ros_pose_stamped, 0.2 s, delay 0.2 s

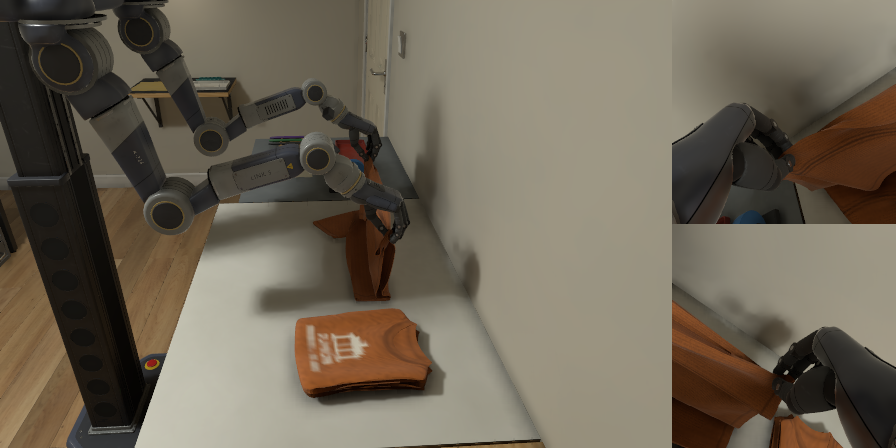R 630 -192 165, 16 0 -99, 99 0 16, 0, tips 18 46 122, 22 60 125, 4 57 124, -13 54 122, -28 56 110. L 638 227 179, 17 0 -99, -99 1 -17, 0, tips 17 -45 121, 20 -61 125, 4 -59 125, -13 -54 121, -28 -57 110. Base. Camera 462 -1072 661, 6 88 -47, 100 -7 0
right_pose: {position: {x: 0.6302, y: -0.1916, z: 0.1648}, orientation: {x: 0.706, y: 0.703, z: 0.057, w: 0.056}}
right_gripper: {position: 0.0000}
right_thumb: {thumb_x: 0.0178, thumb_y: 0.0456, thumb_z: 0.1217}
right_index: {index_x: 0.0222, index_y: 0.0604, index_z: 0.1255}
right_middle: {middle_x: 0.0036, middle_y: 0.0570, middle_z: 0.1243}
right_ring: {ring_x: -0.0125, ring_y: 0.0540, ring_z: 0.1218}
right_little: {little_x: -0.0279, little_y: 0.0563, little_z: 0.1095}
left_pose: {position: {x: 0.6379, y: 0.2273, z: 0.1794}, orientation: {x: -0.702, y: 0.707, z: -0.060, w: 0.062}}
left_gripper: {position: 0.0000}
left_thumb: {thumb_x: 0.0170, thumb_y: -0.0453, thumb_z: 0.1215}
left_index: {index_x: 0.0205, index_y: -0.0612, index_z: 0.1255}
left_middle: {middle_x: 0.0043, middle_y: -0.0585, middle_z: 0.1246}
left_ring: {ring_x: -0.0126, ring_y: -0.0544, ring_z: 0.1214}
left_little: {little_x: -0.0281, little_y: -0.0568, little_z: 0.1095}
base: {forward: 0.0000, left: 0.0000, turn_left: 0.000}

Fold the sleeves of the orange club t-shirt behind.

right_pose: {position: {x: 0.6288, y: -0.1919, z: 0.1630}, orientation: {x: 0.706, y: 0.703, z: 0.061, w: 0.060}}
right_thumb: {thumb_x: 0.0188, thumb_y: 0.0670, thumb_z: 0.1106}
right_index: {index_x: 0.0204, index_y: 0.0426, index_z: 0.1184}
right_middle: {middle_x: 0.0041, middle_y: 0.0499, middle_z: 0.1213}
right_ring: {ring_x: -0.0125, ring_y: 0.0530, ring_z: 0.1218}
right_little: {little_x: -0.0279, little_y: 0.0553, little_z: 0.1095}
left_pose: {position: {x: 0.6354, y: 0.2280, z: 0.1785}, orientation: {x: -0.702, y: 0.706, z: -0.060, w: 0.062}}
left_thumb: {thumb_x: 0.0192, thumb_y: -0.0658, thumb_z: 0.1112}
left_index: {index_x: 0.0202, index_y: -0.0434, index_z: 0.1186}
left_middle: {middle_x: 0.0043, middle_y: -0.0527, middle_z: 0.1223}
left_ring: {ring_x: -0.0126, ring_y: -0.0548, ring_z: 0.1214}
left_little: {little_x: -0.0280, little_y: -0.0568, little_z: 0.1096}
